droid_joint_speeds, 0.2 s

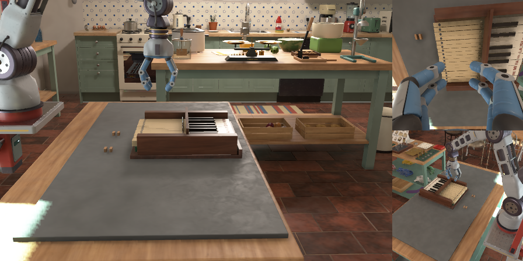R joints 15 23 102 0 56 -13, 792 -133 1027, -2 0 -100, 100 -3 -2, 44, tips 19 -30 147, 18 30 146, -18 30 147, -18 -30 146. Torso joints 409. Base. Camera 866 -1403 1286, 4 95 -31, 100 -4 1

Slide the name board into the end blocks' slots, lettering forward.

done
